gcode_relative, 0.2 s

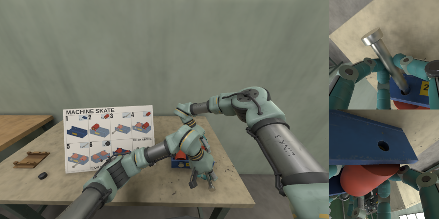R 473 -266 57, -47 -45 -76, -9 -84 54, 39, tips 0 -60 146, 10 6 144, -10 6 144. L 365 -235 45, -7 -50 -87, 12 86 -50, 8, tips 0 23 147, 6 -4 146, -5 -4 147. Base. Camera 118 -13 515, 87 -10 -48, -12 -99 0

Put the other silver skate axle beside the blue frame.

T1 G91 G1 X-0.5 Y-0.9 Z0.3 A0.0 B0.0 C0.0 S24.1
T2 G91 G1 X4.7 Y-0.5 Z0.6 A0.0 B0.0 C0.0 S6.2
